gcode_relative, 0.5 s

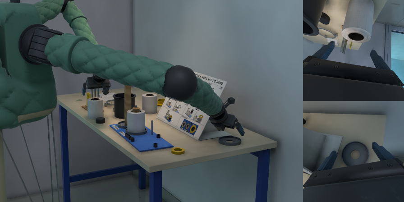R 833 -488 58, 72 15 -68, 20 -98 -1, 109. L 581 248 140, 24 69 -68, -95 32 0, 110. Base. Camera -720 -1828 697, 61 75 -24, 78 -63 0

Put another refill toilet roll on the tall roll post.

T1 G91 G1 X0.1 Y-0.1 Z-0.4
T2 G91 G1 X0.3 Y0.9 Z-44.8
